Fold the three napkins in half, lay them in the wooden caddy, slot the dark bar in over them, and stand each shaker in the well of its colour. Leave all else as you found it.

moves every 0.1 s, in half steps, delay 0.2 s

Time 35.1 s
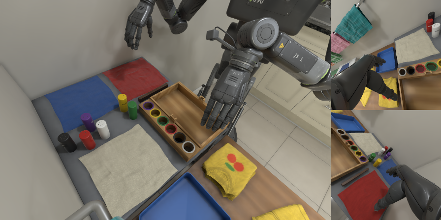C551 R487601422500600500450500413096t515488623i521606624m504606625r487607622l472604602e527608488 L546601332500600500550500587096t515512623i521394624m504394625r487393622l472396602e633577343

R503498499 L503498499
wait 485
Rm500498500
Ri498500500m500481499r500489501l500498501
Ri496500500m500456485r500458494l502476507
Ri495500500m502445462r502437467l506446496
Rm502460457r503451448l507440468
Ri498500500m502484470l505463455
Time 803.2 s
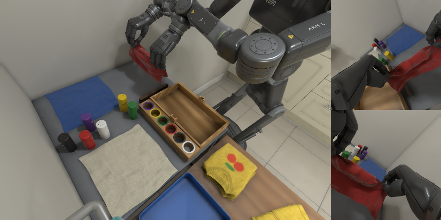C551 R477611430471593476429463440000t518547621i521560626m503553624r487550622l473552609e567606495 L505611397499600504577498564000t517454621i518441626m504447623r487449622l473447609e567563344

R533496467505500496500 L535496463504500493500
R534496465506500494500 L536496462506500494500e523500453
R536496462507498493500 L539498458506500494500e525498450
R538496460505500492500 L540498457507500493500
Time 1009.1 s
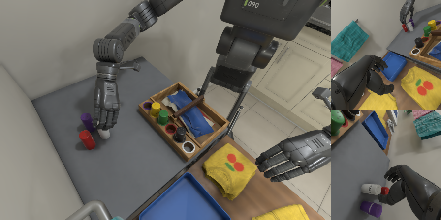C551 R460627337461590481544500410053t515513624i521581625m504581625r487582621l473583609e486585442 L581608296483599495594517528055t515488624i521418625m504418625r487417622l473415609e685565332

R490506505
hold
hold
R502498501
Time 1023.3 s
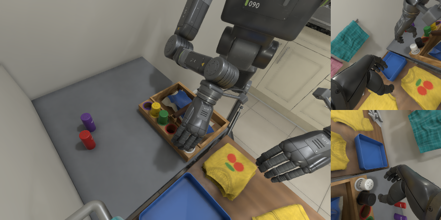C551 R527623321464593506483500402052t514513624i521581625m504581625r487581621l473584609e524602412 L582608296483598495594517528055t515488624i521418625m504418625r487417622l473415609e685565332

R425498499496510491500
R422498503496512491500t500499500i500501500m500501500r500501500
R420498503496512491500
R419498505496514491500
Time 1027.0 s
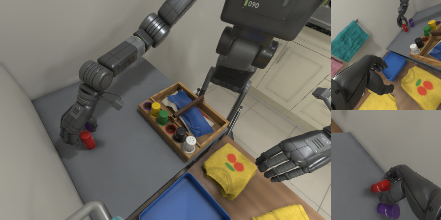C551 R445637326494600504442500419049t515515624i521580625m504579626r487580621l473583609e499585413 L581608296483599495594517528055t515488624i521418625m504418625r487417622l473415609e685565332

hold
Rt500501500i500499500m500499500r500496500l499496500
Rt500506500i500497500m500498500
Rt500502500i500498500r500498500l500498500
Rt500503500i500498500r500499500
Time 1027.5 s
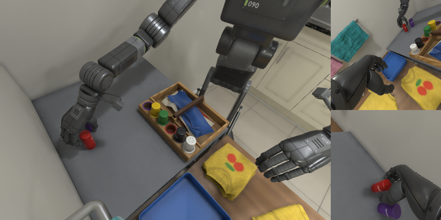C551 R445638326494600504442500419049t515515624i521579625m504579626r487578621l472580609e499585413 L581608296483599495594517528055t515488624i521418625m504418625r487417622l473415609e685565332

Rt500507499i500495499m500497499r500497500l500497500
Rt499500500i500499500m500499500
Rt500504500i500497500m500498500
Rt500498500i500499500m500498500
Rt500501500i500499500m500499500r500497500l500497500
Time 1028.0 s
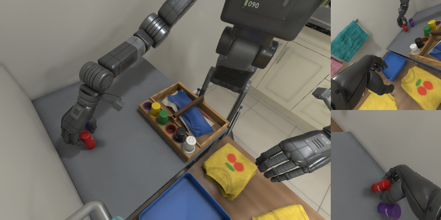C551 R445638326494600504442500419040t515520624i521575625m504576625r487575621l472577609e499585413 L581608296483599495594517528055t515488624i521418625m504418625r487417622l473415609e685565332

Rt500505500i500498500m500498500
Rt500499500i500501500m499500500r500498500l500498500
Rt500504500i500497500m500498500
Rt500499500i500498500m500498500
Rt500503500i500499500m500499500
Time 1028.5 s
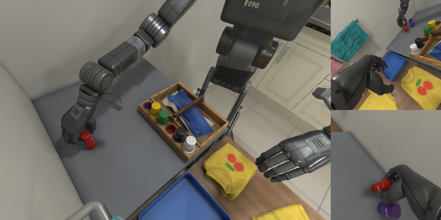C551 R445638326494600504442500419036t515522624i521573625m504574625r488572621l472574609e499585413 L581608296483599495594517528055t515488624i521418625m504418625r487417622l473415609e685565332

Rt501508499i500497500m500498500r500496500l500496500
Rt501510498i500496499
Rt500505499
Rt500506499i500494499m500497499r500498500l500497500
Rt500507498i500493499l500498500
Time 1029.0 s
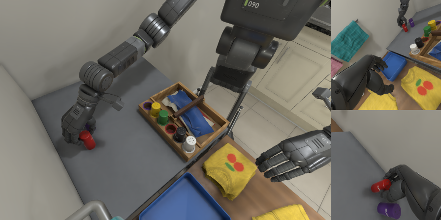C551 R445638326494600504442500419030t515526624i521572625m504572625r488568621l472570609e499585413 L581608296483599495594517528055t515488624i521418625m504418625r487417622l473415609e685565332

Rt501508498
Rt501509498r500499500
hold
Rt501509498i499493499
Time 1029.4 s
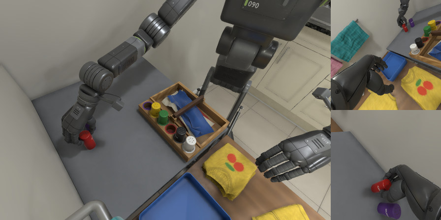C551 R445638326494600504442500419030t515526624i522571625m504571625r488567621l472568609e499585413 L581608296483599495594517528055t515488624i521418625m504418625r487417622l473415609e685565332

R502492501
R503484502
R506474502t501510498m500497499
R510470504
R513468501t501511498
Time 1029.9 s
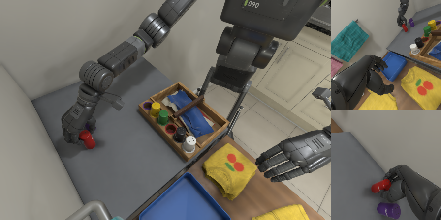C551 R445637326494600504442500419030t515526624i521571625m504571625r488566621l472568609e499585413 L581608296483599495594517528055t515488624i521418625m504418625r487417622l473415609e685565332

R518474502t501512497i500491498
R524478499t501513497m501496499
R532482499t501512497
R541480495e504508505
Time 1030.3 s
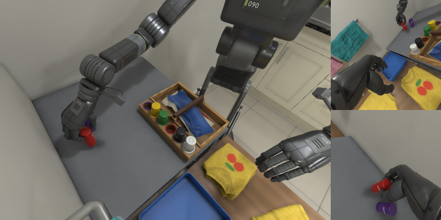C551 R448631326494600504442500419029t515526624i521571626m504571625r488566621l472568609e498586415 L581608296483599495594517528055t515488624i521418625m504418625r487417622l473415609e685565332

R550480492500502500500e507510504
R559482490
R566486490501502498500
R569486492500504500500
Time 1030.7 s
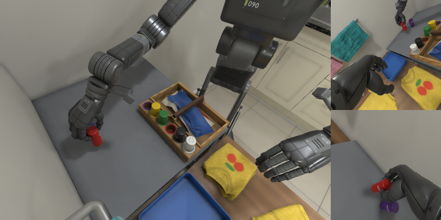C551 R455628325494600504442500419029t515526624i522571625m504571625r488566621l472568609e499588416 L581608296483599495594517528055t515488624i521418625m504418625r487417622l473415609e685565332

R571486493
R572490499500502500500
R570490502501502498500
R566492509
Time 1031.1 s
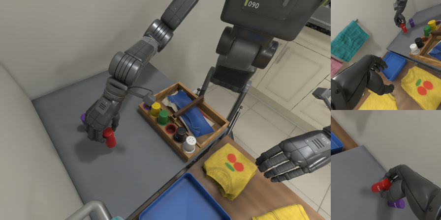C551 R468626323494600504440500420029t515526624i522571625m504571625r488566621l472568609e503592416 L581608296483599495594517528055t515488624i521418625m504418625r487417622l473415609e685565332

R565490510500502500500
R567492514500502500500
R567492517
R569494518501502498500
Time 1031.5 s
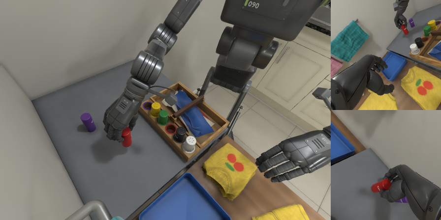C551 R482624323494600505439500421029t515526624i522571625m504571625r488566621l472568609e508596417 L581608296483598495594517528055t515488624i521418625m504418625r487417622l473415609e685565332

R565494520
R561496523500502500500
R559496526
R555498528500502500500
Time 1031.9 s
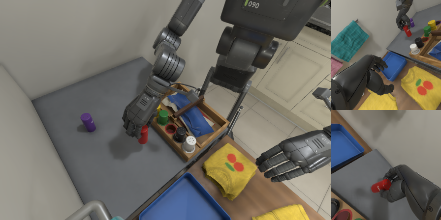C551 R496623327494600505438500422029t515526624i522571625m504571625r488566621l472568609e512600419 L582608296483598495594517528055t515488624i521418625m504418625r487417622l473415609e685565332

R550498530
R544498528500502500500
R543500530501502498500
R538502529501504498500e511512516
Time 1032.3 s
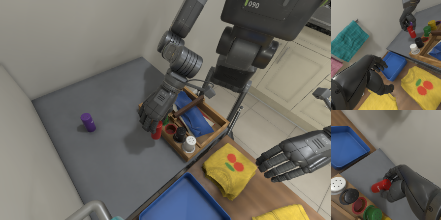C551 R507623332494600504437500423029t515526624i522571625m504571625r488566621l472568609e517604422 L582608296483598495594517528055t515488624i521418625m504418625r487417622l473415609e685565332

R534504529t502512497i499491498m500497499
R529504526
R525508523
R522508521
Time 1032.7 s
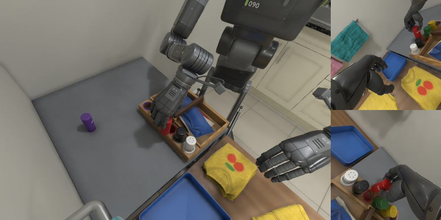C551 R515624337494600505435500424029t515526624i522571625m504571625r488566621l472568609e519607425 L582608296483598495594517528055t515488624i521418625m504418625r487417622l473415609e685565332

R519508519
R513504513
R507502507
hold
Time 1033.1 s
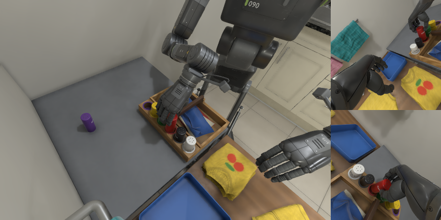C551 R520625341495600505435500424029t516526624i521571625m504571625r488566621l472568609e521609428 L582608296483598495594517528055t515488624i521418625m504418625r487417622l473415609e685565332

hold
hold
R496498502
hold
R497500501
